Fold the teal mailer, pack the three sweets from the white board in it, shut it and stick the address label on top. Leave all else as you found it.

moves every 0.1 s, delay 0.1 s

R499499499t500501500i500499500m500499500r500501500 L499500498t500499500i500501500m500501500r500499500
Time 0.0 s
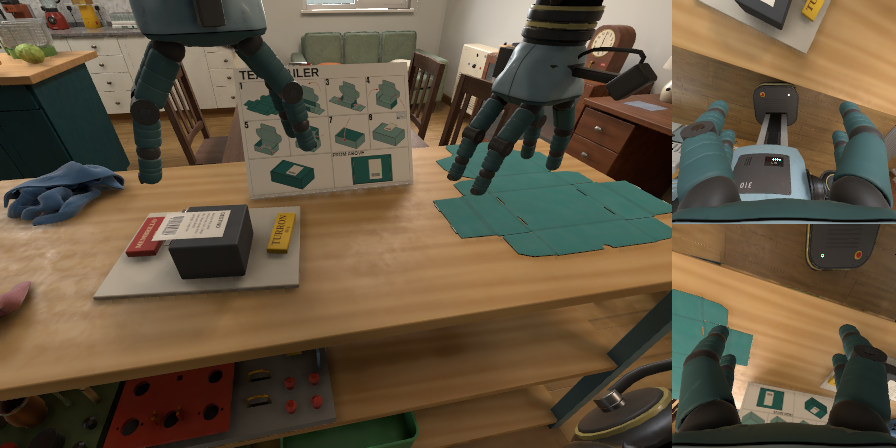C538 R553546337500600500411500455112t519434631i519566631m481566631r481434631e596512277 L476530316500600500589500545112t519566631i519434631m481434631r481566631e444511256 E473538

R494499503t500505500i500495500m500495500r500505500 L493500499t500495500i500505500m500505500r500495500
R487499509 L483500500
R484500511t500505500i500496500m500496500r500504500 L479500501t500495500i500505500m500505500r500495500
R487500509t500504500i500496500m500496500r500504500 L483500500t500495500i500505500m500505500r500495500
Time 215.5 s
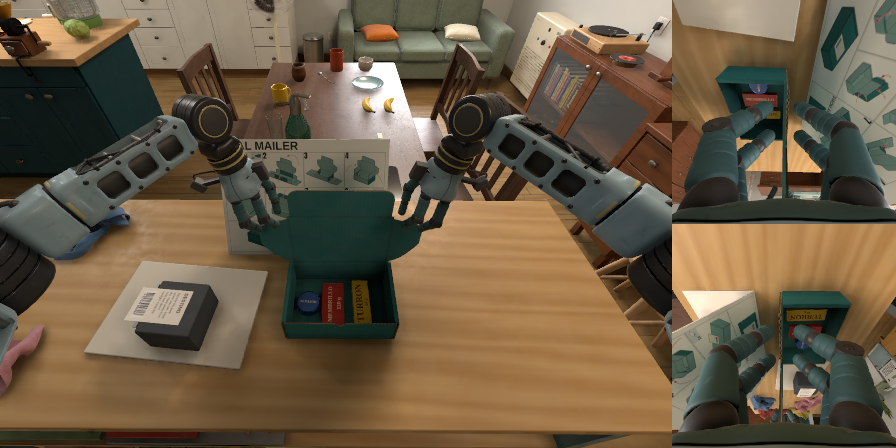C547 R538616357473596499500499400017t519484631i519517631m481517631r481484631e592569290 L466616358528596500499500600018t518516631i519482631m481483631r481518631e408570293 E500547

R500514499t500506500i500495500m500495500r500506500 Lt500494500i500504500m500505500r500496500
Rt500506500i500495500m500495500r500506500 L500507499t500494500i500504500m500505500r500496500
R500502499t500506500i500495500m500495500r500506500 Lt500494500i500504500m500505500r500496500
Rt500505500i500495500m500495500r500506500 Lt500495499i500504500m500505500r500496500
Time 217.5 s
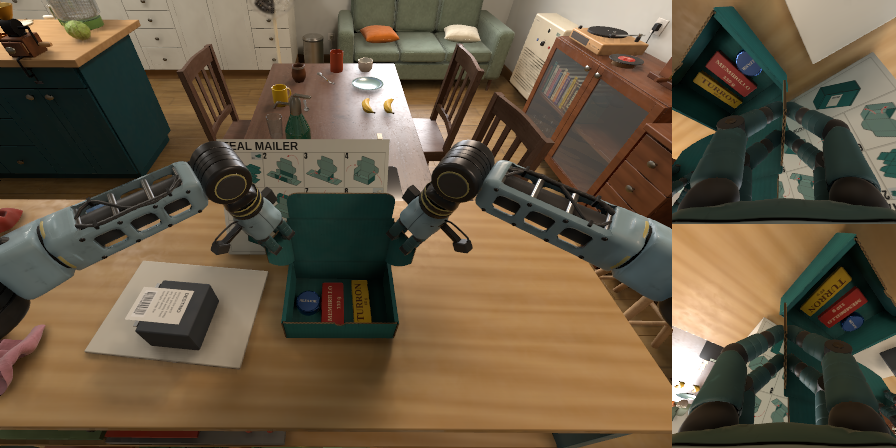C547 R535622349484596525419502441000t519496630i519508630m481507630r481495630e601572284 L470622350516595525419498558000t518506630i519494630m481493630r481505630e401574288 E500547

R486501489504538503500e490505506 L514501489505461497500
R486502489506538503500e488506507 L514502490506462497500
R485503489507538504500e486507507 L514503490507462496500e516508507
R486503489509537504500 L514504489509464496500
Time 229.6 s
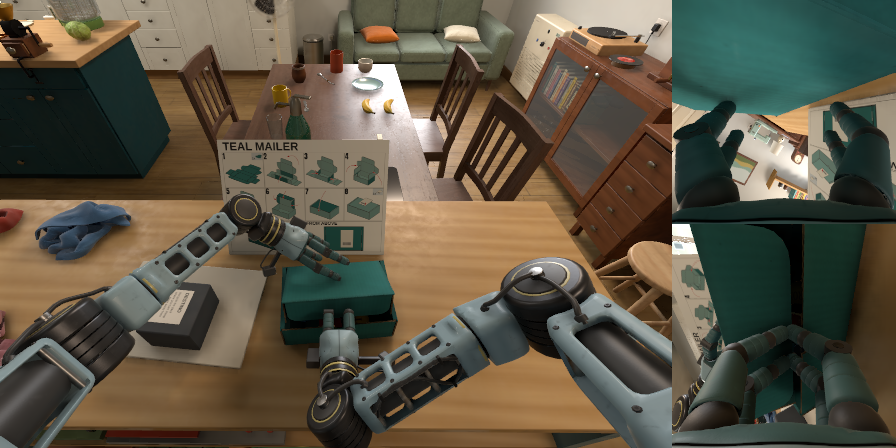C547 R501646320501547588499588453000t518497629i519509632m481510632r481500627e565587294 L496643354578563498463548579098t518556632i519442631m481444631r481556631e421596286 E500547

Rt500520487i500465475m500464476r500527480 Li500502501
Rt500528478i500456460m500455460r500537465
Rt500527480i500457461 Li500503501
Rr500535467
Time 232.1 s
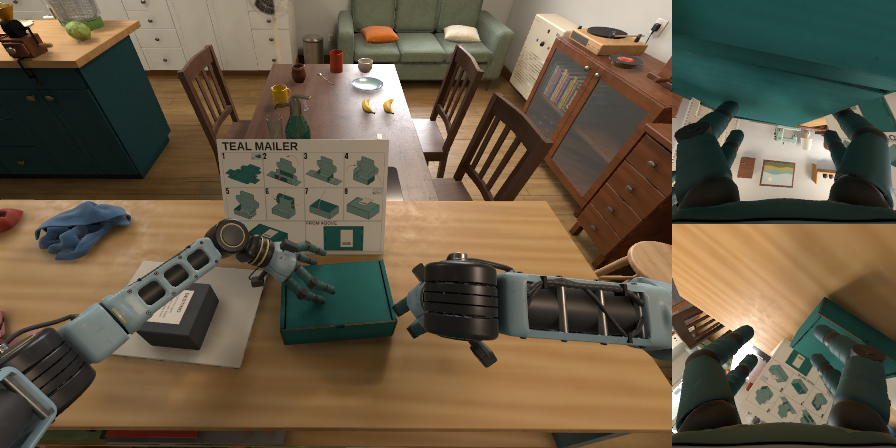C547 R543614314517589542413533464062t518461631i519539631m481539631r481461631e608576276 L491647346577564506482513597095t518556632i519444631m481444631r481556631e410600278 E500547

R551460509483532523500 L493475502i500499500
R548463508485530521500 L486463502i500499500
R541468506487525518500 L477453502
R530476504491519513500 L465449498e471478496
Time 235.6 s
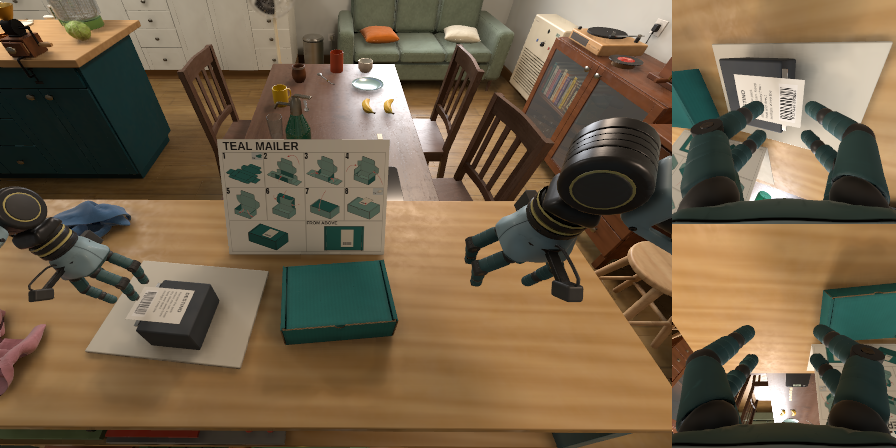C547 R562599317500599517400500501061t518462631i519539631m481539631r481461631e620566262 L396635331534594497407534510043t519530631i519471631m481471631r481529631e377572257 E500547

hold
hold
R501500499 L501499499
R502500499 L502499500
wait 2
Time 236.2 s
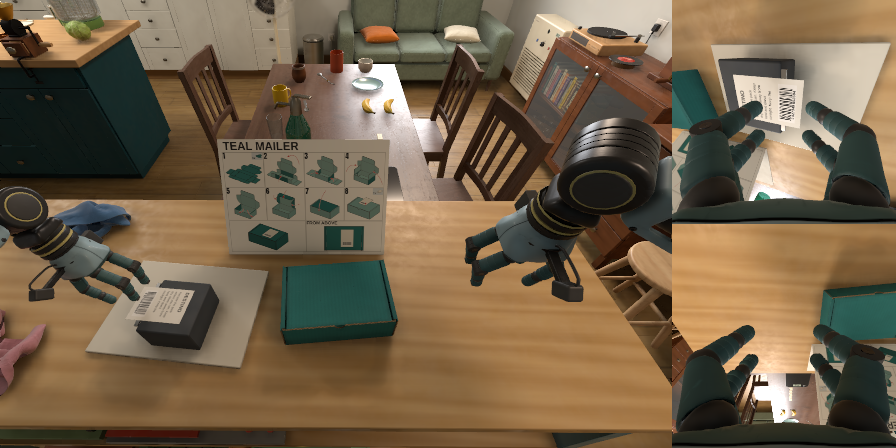C547 R563599317500599517400500501061t518462631i519539631m481539631r481461631e620566262 L396635331534594497406534510044t519530631i519470631m481470631r481530631e377572257 E500547

L501499499
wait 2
L501513499
L502526500
L502535499
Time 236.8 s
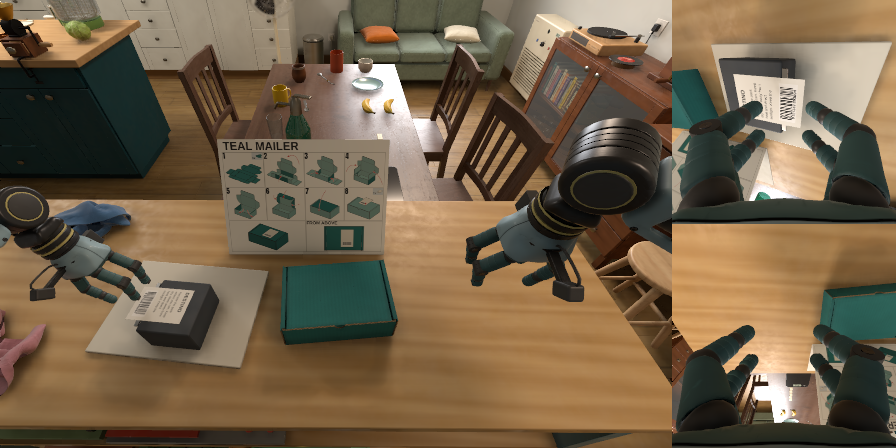C547 R563599317500599517400500501061t518462631i519539631m481539631r481461631e620566261 L396636331534594497406534510044t519530631i519470631m481470631r481530631e377572257 E500547

L504535499
L508525498
L515514497
L518503497501500504500
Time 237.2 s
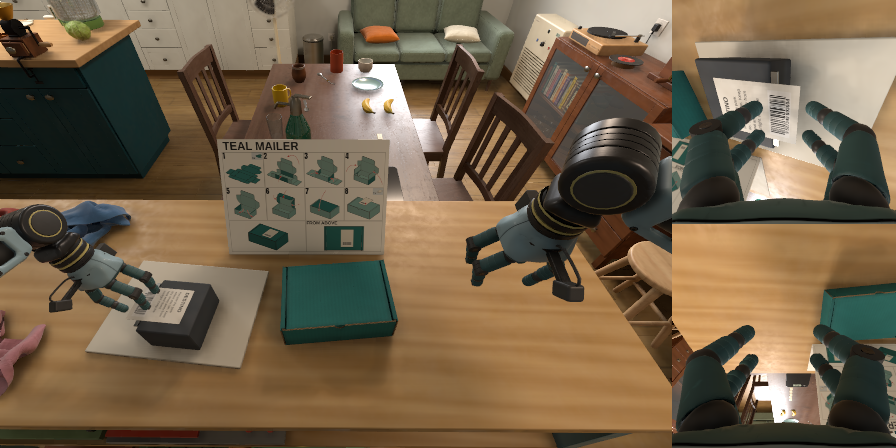C547 R563599317500599517400500501061t518462631i519539631m481539631r481461631e620566261 L398647331534594496407534510044t519530631i519470631m481470631r481530631e379576259 E500547

L517496497501500508500t500495500i500504500m500505500r500495500
L513493498501500510500
L509492499501500510500i500504500m500505500
L505494499t500496500i500504500m500505500r500495500
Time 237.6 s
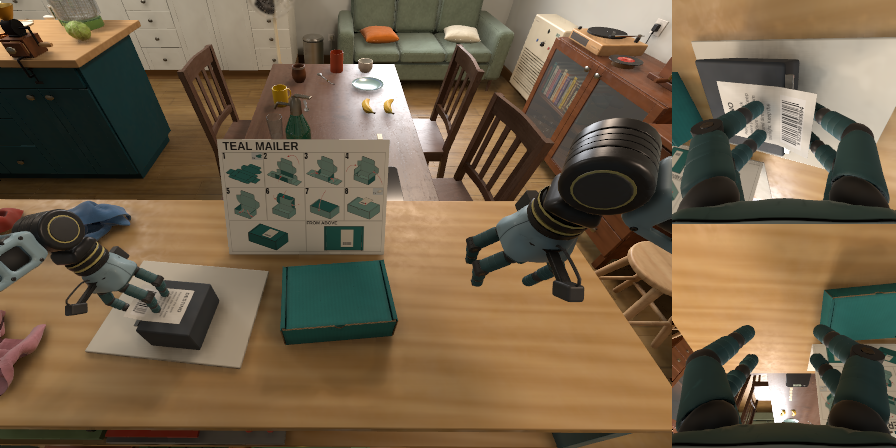C547 R563599317500599517400500501061t518462631i519539631m481539631r481461631e620566261 L402646331527596497404527510037t519526631i519473631m481473631r481526631e379576258 E500547

L502495499t500496500i500504500m500505500r500495500
Lt500496500i500504500m500505500r500495500
L500497499t500496500i500504500m500505500r500495500
L500497499t500496500i500504500m500505500r500495500
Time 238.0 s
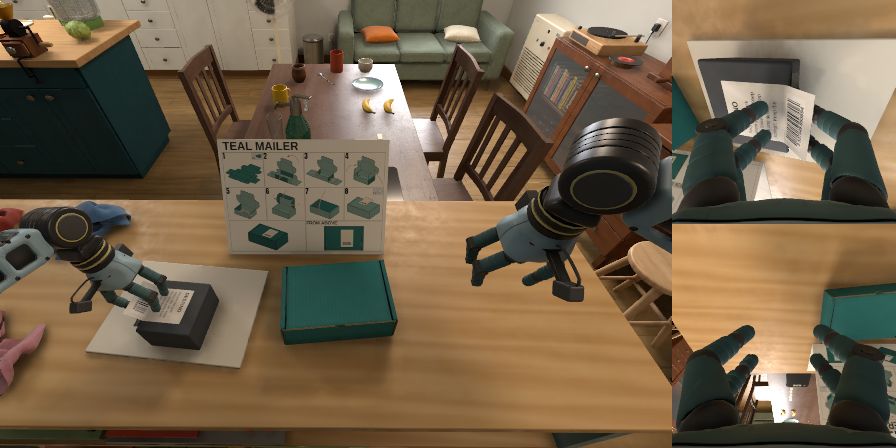C547 R563599317500599517400500501061t518462631i519539631m481539631r481461631e620566261 L403645331523597498403523510029t519522631i519476631m481478631r481521631e379575258 E500547

L500496499t500496500i500504500m500505500r500495500
Lt500496500i500504500m500505500r500495500
L499497499t500496500i500504500m500505500r500495500
L499497499t500496500i500504500m500505500r500495500
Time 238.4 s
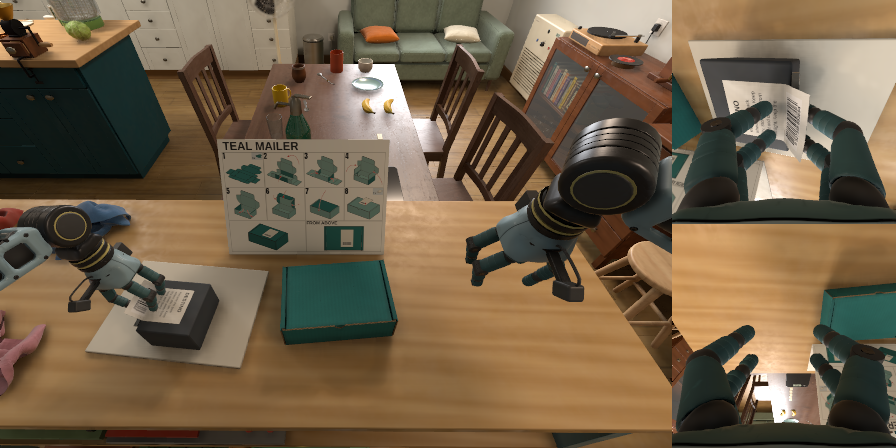C547 R563599317500599517400500501061t518462631i519539631m481539631r481461631e620566261 L403644331523597498403523510019t519517631i519481631m481484631r481515631e378575258 E500547

L498496499t500496500i500499500m500505500r500495500
L499495499t500496500m500505500r500495500
L499495499t500496500m500505500r500495500
Lt500496500m500505500r500495500
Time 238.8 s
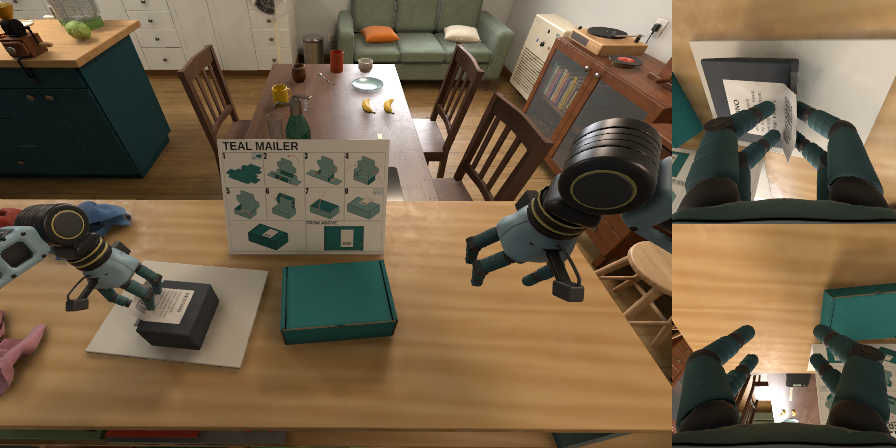C547 R563599317500599517400500501061t518462631i519539631m481539631r481461631e620566261 L402643331523597498403523510014t519512631i519482631m481490631r481510631e378574258 E500547

Lt500496500m500505500r500495500
L500498499t500496500
Lt500496500m500501499
L503494498500500502500t500496498i500508498m500511495r500490496
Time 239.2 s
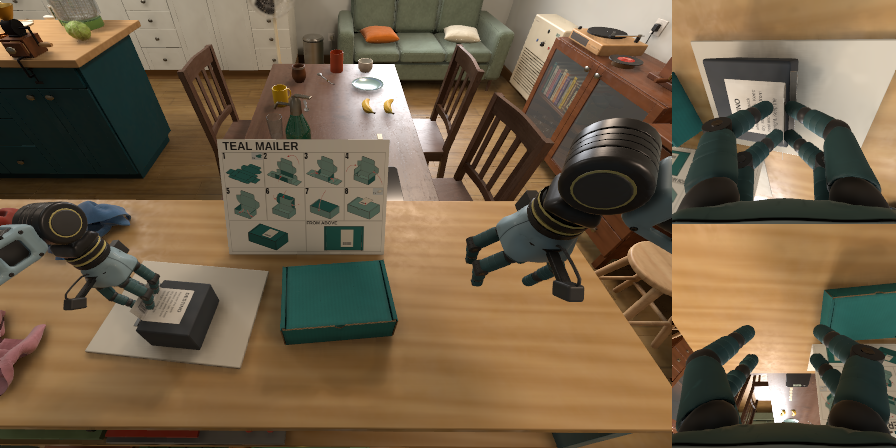C547 R563599317500599517400500501061t518462631i519539631m481539631r481461631e620566261 L402643331523597498403523510010t519508631i519481631m481493632r481507632e378574258 E500547

L507489498501500503500t500485491i500527488m500528482r500472483
L512482497501500504500t500476482i500540474m500541466r500460466
L517477497501500504500t500476481i500536472m500545458r500457459
L521474497t500477483i500533475m500544459r500459460
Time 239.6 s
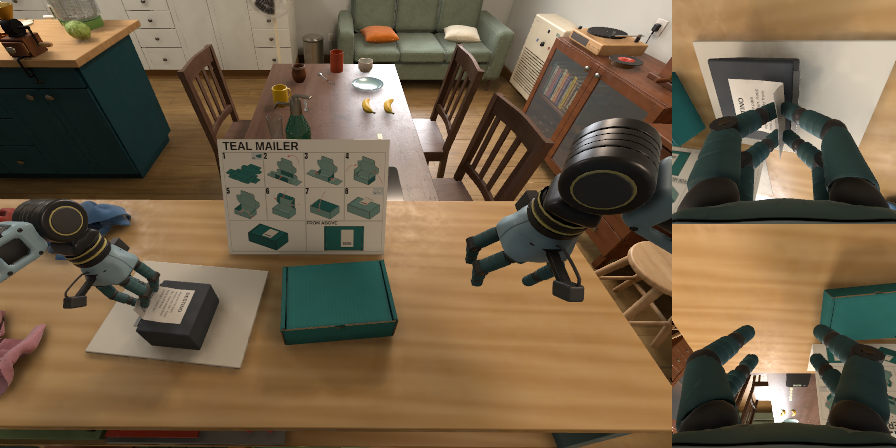C547 R563599317500599517400500501061t518462631i519539631m481539631r481461631e620566261 L404640331520598498403520510000t519502628i519491628m481494631r481505631e378573257 E500547

L523473497500500502500t500478484
L523473497500500502500t500478485r500459461e500493505
L523473497500500504500
L522472497500500507500
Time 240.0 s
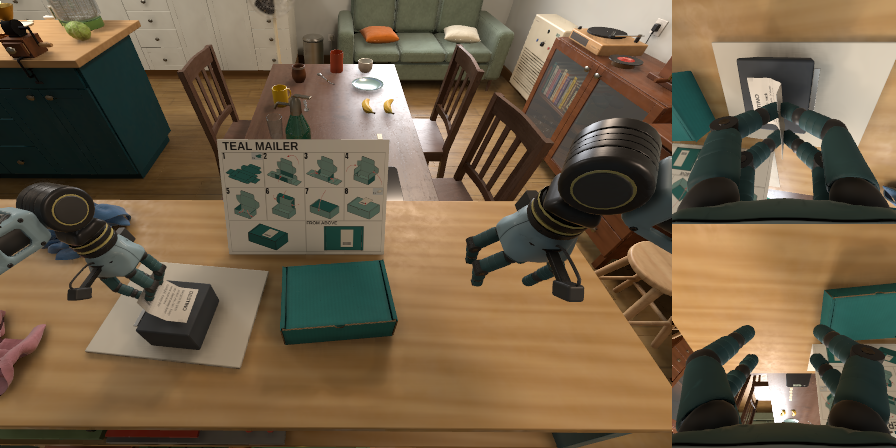C547 R563599317500599517400500501061t518462631i519539631m481539631r481461631e620566261 L410632330517598499402517510000t519501627i519492627m481495631r481504630e377572258 E500547

L521471497501500510500
L518469497501500512500
L516467497501500512500
L512466498501500509500
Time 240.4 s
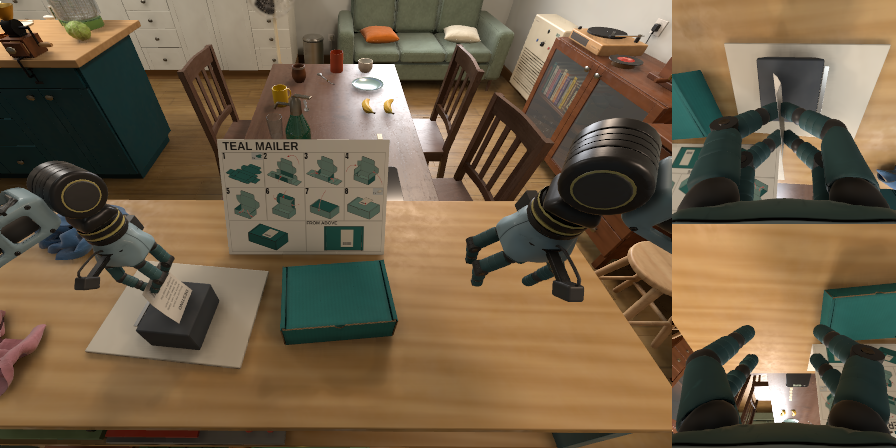C547 R563600317500599517400500501061t518462631i519539631m481539631r481461631e620566261 L416624329508600500401508510000t519501627i519492627m481495631r481504631e378570261 E500547

L509467498
L505476498
L503486498
Lt500479485r500459460
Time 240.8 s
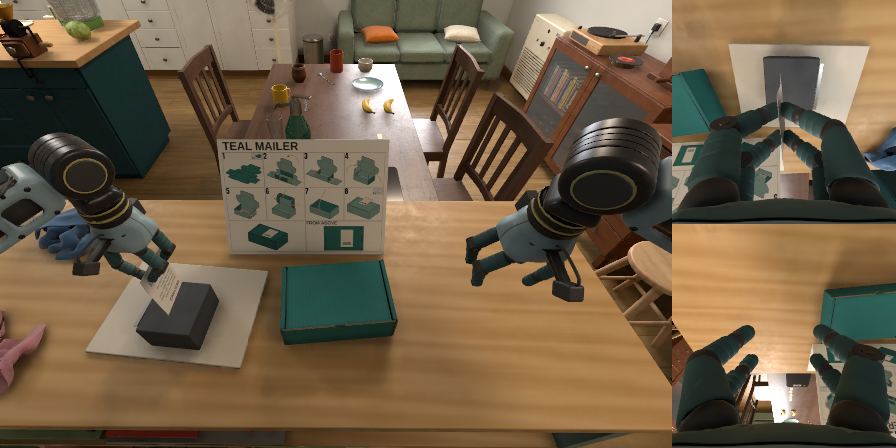C547 R563600317500599517400500501061t518462631i519539631m481539631r481461631e620566261 L419614329501600501401500510000t519501627i519492627m481495631r481504631e379569264 E500547

hold
hold
hold
L517501500503489502500
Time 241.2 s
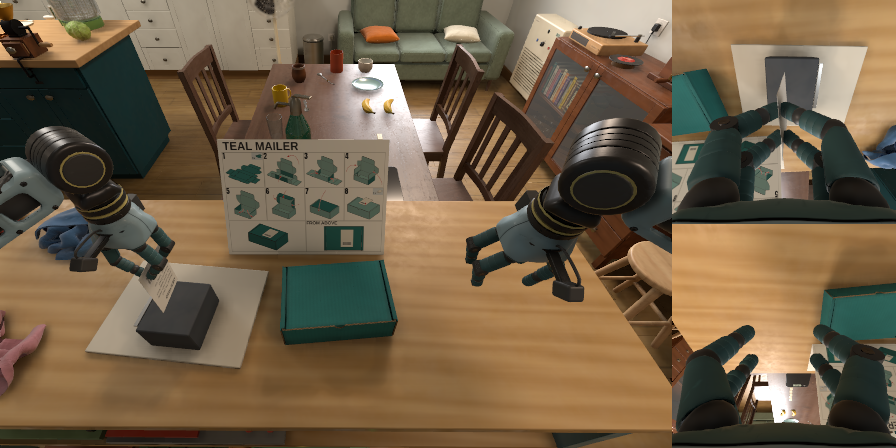C547 R563600317500599517400500501061t518462631i519539631m481539631r481461631e620566261 L419613329500600500401500510000t519502627i519492627m481495631r481504630e379569264 E500547

L533503502507479504500
L548505503511471504500t500479486m500543458
L555505503513468504500
L557505502514467502500
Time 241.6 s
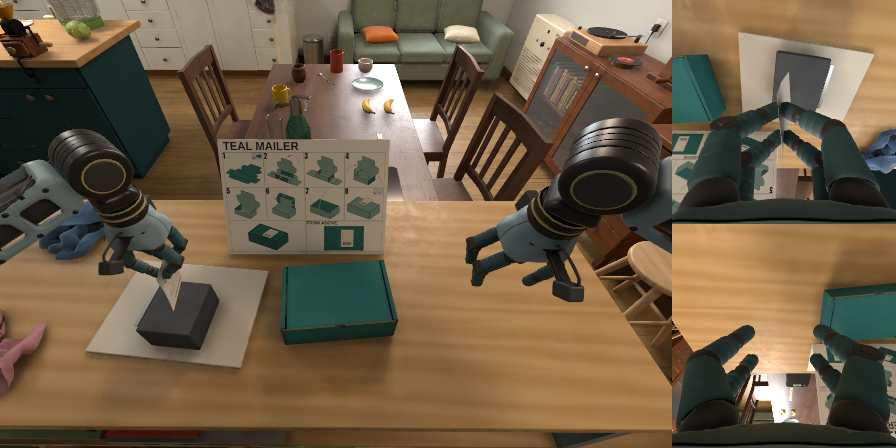C547 R563599317500599517400500501061t518462631i519539631m481539631r481461631e620566261 L429614330496600507401497490000t519502627i519492627m481495631r481504630e383573269 E500547

L557505502515466500500
L556506502516467498500
L556506502517467496500
L556506502518468494500
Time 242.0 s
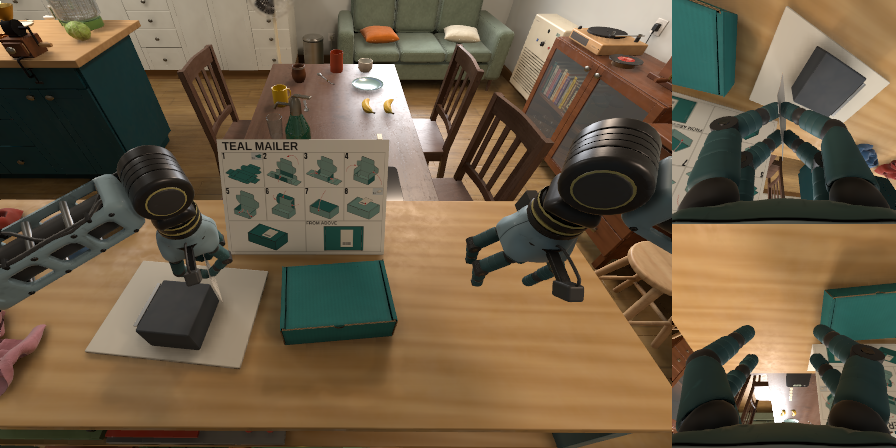C547 R563600317500599517400500501061t518462631i519539631m481539631r481461631e620566261 L444615331491598518409499459000t519502627i519492627m481495631r481504630e389577276 E500547

L556506503518468492500
L555506503518469491500
L555506503518469489500t500480487
L555506502518470487500e542520516
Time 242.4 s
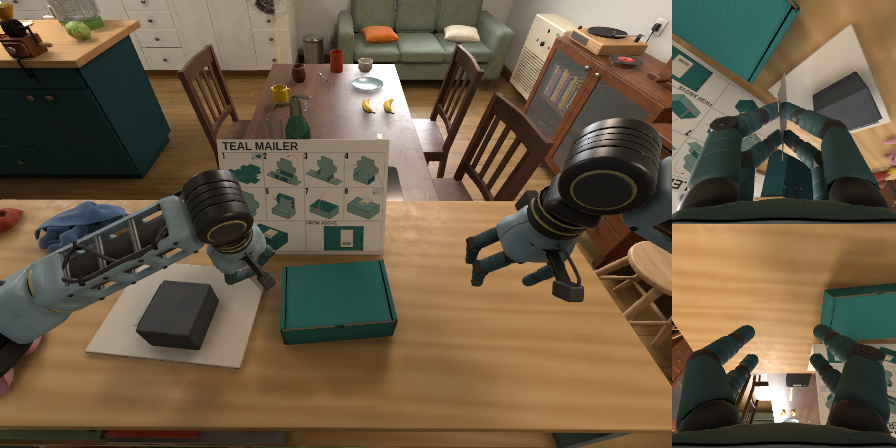C547 R563600317500599517400500501061t518462631i519539631m481539631r481461631e620566261 L461617333488594532428514432000t519502627i519492627m481495631r481504630e400585283 E500547

L555506502519471485500
L555506502519472483500
L555506502518473482500
L555507502517474480500
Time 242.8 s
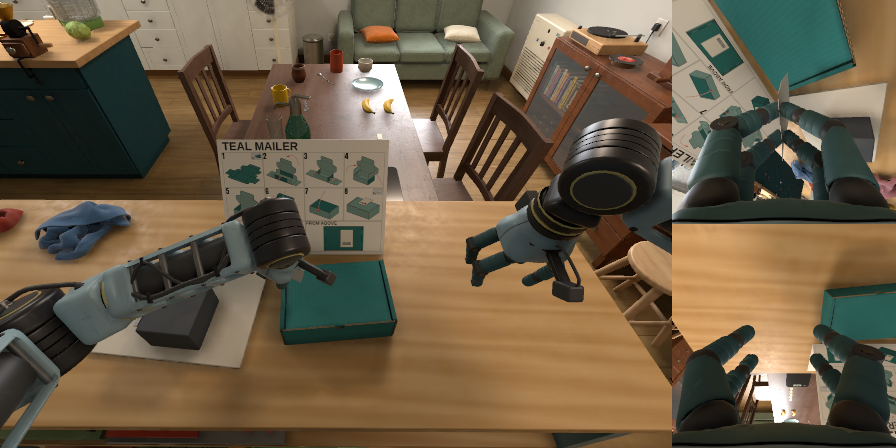C547 R562600317500599517400500501061t518462631i519539631m481539631r481461631e620566261 L480620334489587548460540418000t519502628i519492627m481495631r481504630e417593288 E500547

L555506503517475479500i500532476m500543457r500459459
L556507503516478479500
L554506503514481480500
L540505501510487485500e531509498
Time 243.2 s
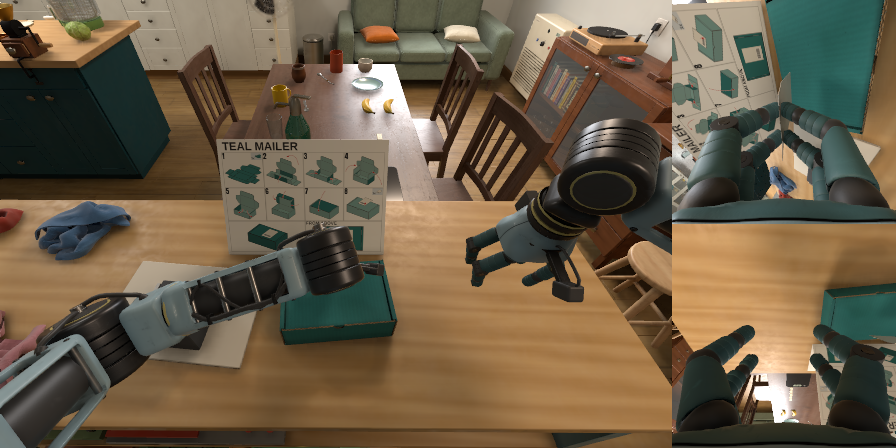C547 R562600317500599517400500501061t518462631i519539631m481539631r481461631e620566261 L497622336492580559493559420000t519502628i519492627m481495631r481504630e432599287 E500547

hold
hold
hold
hold
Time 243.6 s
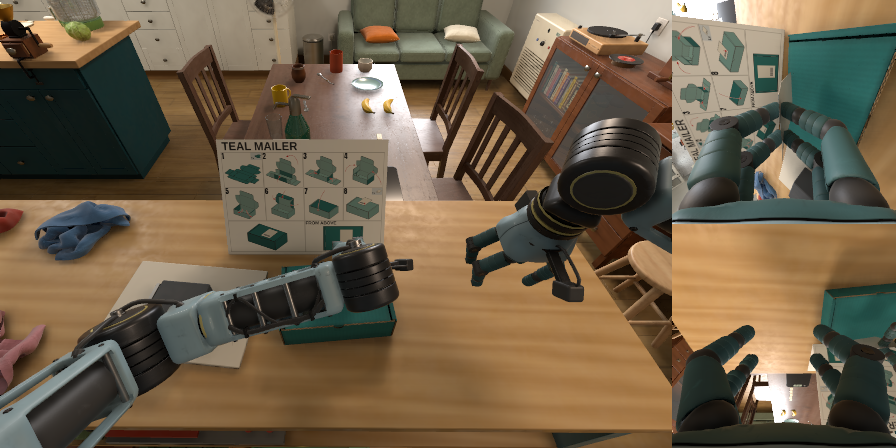C547 R562600317500599517400500501061t518462631i519539631m481539631r481461631e619566262 L505622336494577564506564424000t519502628i519492627m481495631r481504630e435600287 E500547

hold
hold
Lt500481488
hold
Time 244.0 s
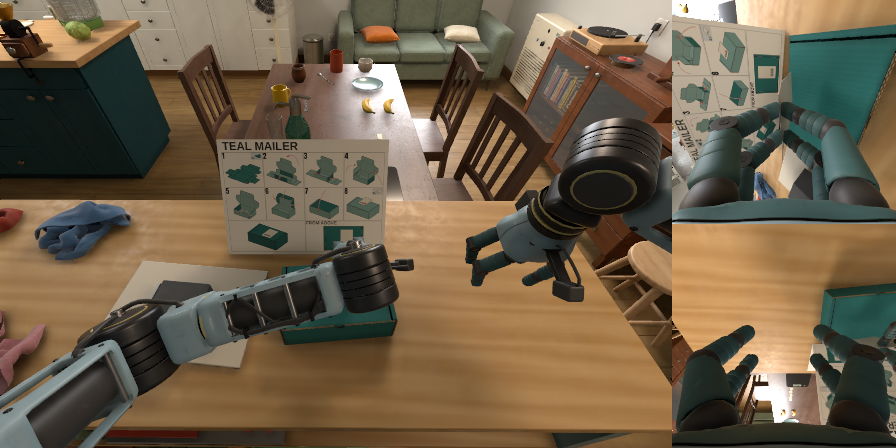C547 R562600317500599517400500501061t518462631i519539631m481539631r481461631e620566261 L505622336495577564506564424000t519502628i519492627m481495631r481504630e436600287 E500547

R498499499 L498500499
hold
R498499499 L498500499
hold
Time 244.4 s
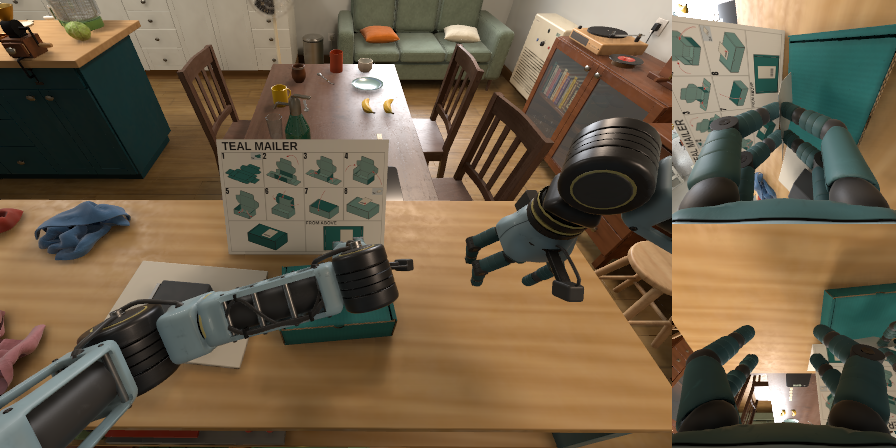C547 R562599317500599517400500501061t518462631i519539631m481539631r481461631e620566262 L505622336495577564506564424000t519502628i519492627m481495631r481504630e435600287 E500547

hold
L498509501
L498518503
L498525503
L498525502
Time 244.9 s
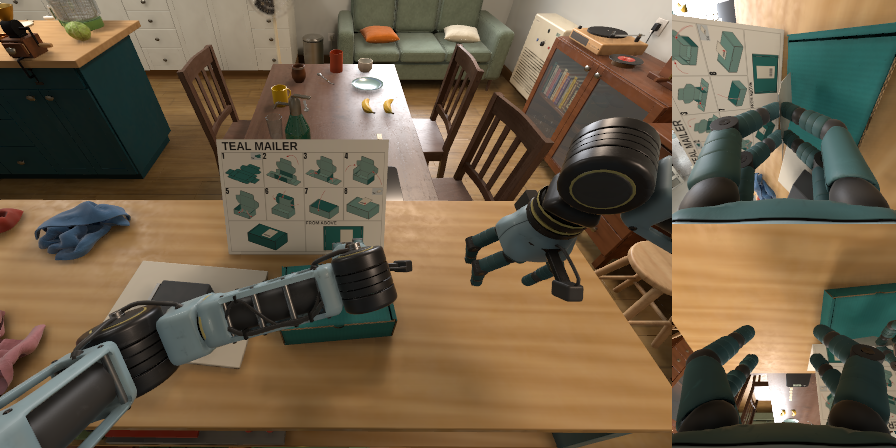C547 R562599317500599517400500501061t518462631i519539631m481539631r481461631e619566262 L505626337495577564506564423000t519502628i519492627m481495631r481504630e435601286 E500547

L499523497
L499521493m500543456
L500520490r500458458
L500519489i500531477
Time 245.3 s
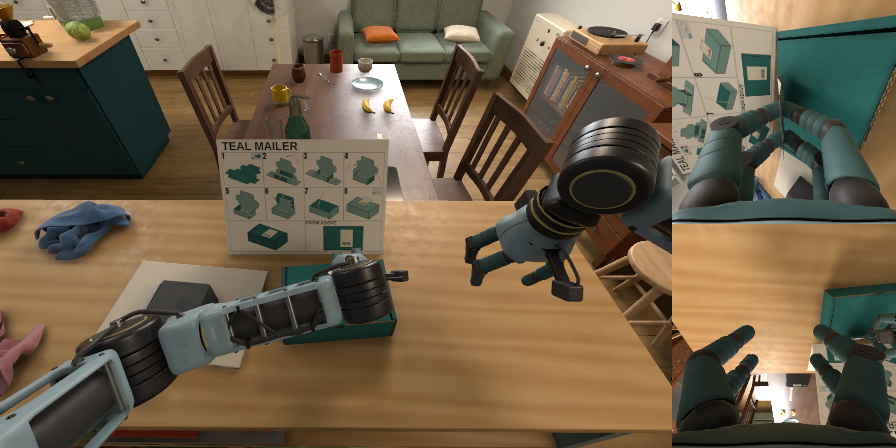C547 R562599317500599517400500501061t518462631i519539631m481539631r481461631e619566262 L505632337495577564506564424000t519503628i519492627m481495630r481505631e434603284 E500547

L500519488500500499500
L500519489
L500519489
L500519490e500504496
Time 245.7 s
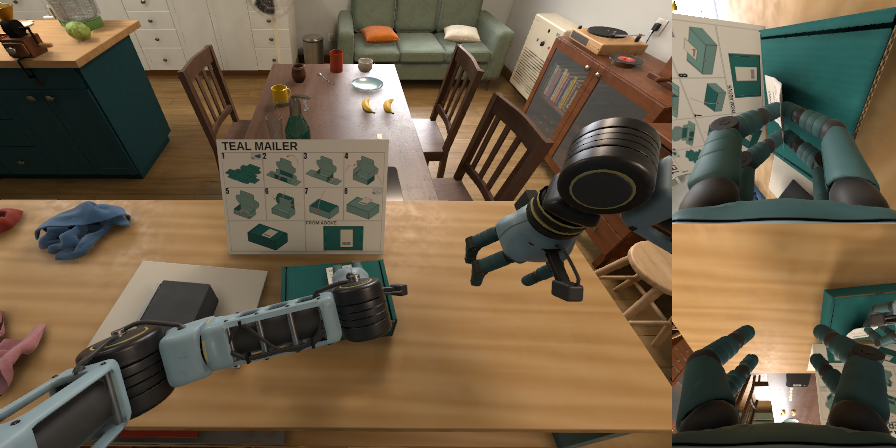C547 R562599317500599517400500501061t518462631i519539631m481539631r481461631e619566262 L505638334495577564506564424000t519502628i519492627m481495630r481505631e434605282 E500547

L500517491
L499516492
L499511494
hold
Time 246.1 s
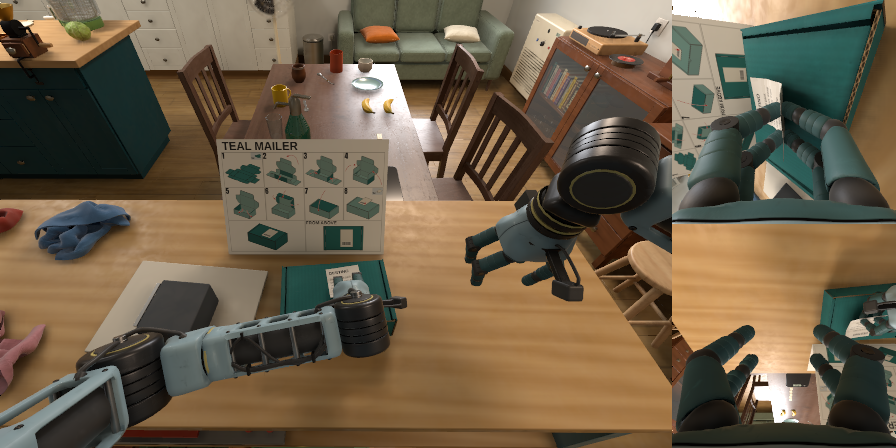C547 R562599317500599517400500501061t518462631i519539631m481539631r481461631e619566262 L505644331495577564506564424000t519502628i519492627m481495630r481505631e433607280 E500547

L499502498
hold
hold
hold
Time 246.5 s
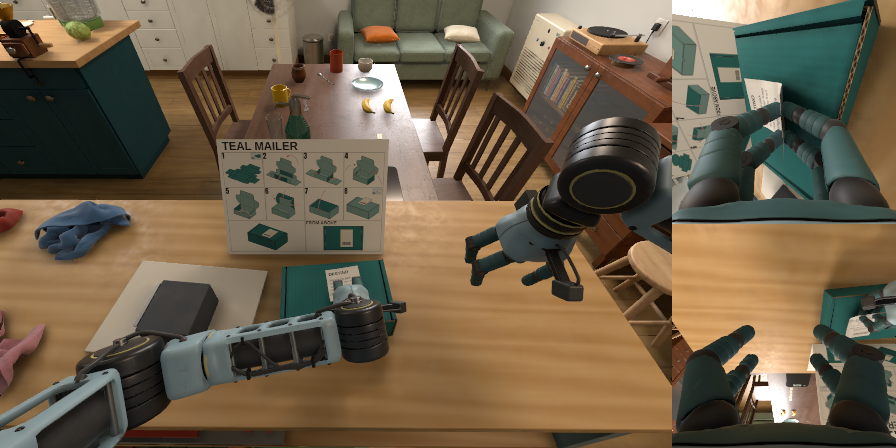C547 R562599317500599517400500501061t518462631i519539631m481539631r481461631e619566262 L506645330495577564506564424000t519502628i519492627m481495630r481505631e433607280 E500547

L499499500496500500500t500490495i500517491m500527482r500474483
L499498502491500499500t500500499i500500501m500499500r500499500
L499497504485500499500t500502500i500498500m500498500r500502500
L499496506481500498500t500504500i500496500m500496500r500504500
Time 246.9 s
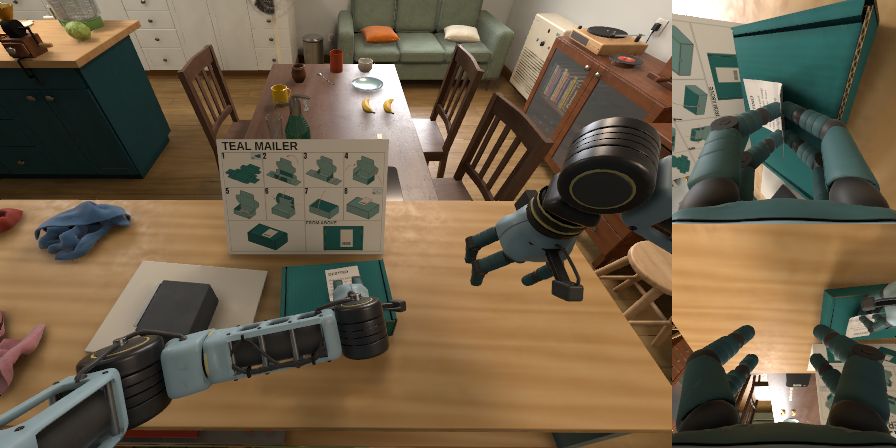C547 R562599317500599517400500501061t518462631i519539631m481539631r481461631e619566262 L505645331495580560507560420000t519504629i519491628m481494631r481506631e434606280 E500547

L499496507477500498500t500512501i500488501m500487500r500514500
L499496507475500497500t500517502i500484502m500486500r500517499
L498497507474500497500t500518502i500489503m500489500r500517499
L498499507474500497500t500515502i500497502r500512498
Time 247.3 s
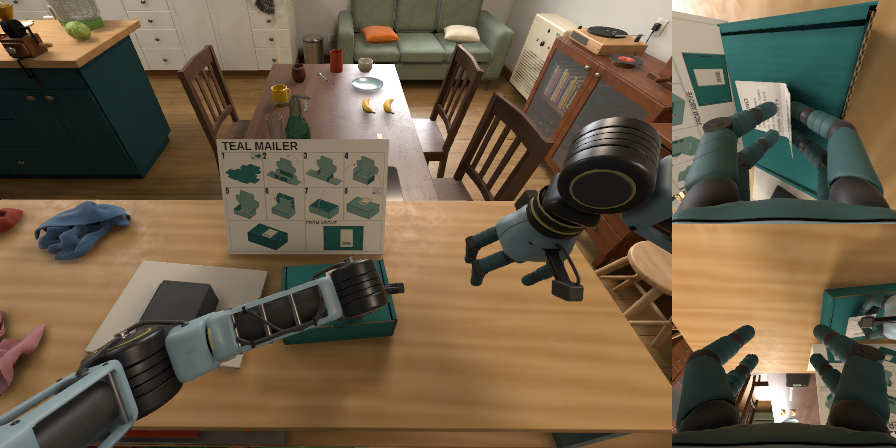C547 R562599317500599517400500501061t518462631i519539631m481539631r481461631e619566262 L505645332497592539507540408021t519517630i519480629m481482631r481519631e437604283 E500547

L498500507474500498500t499510501
L498501507475500498500t500495499i500507498m500510497r500492498
L498501506476500498500t500478494i500523491m500527489r500472491
L498502505477500497500t500471489i500532483m500535481r500462484
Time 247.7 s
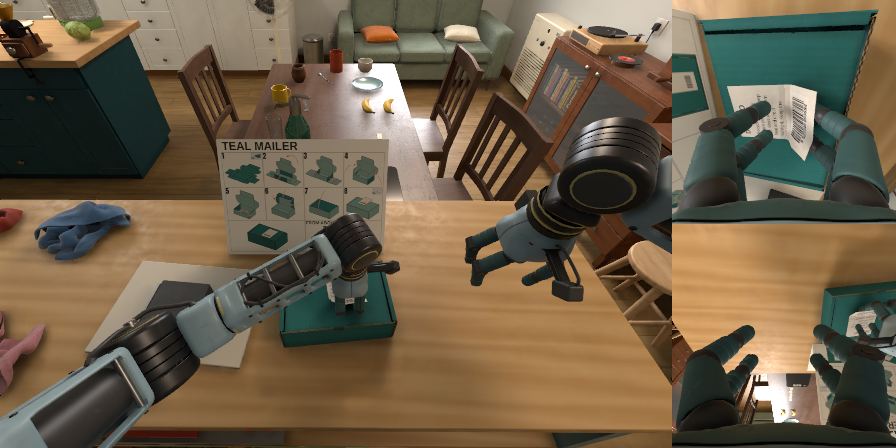C547 R562599317500599517400500501061t518462631i519539631m481539631r481461631e619566262 L505645334498599516508516402031t518527631i519480631m481481631r481526630e441602285 E500547

L499503503480500498500t500480492i500525487m500525486r500471487
L500503501484500498500t500494499i500508497m500511495r500485495
L500504499489500499500t500499502i500501501m500505499r500493499
L499504498493500499500t500501502i500500501m500502500r500497500
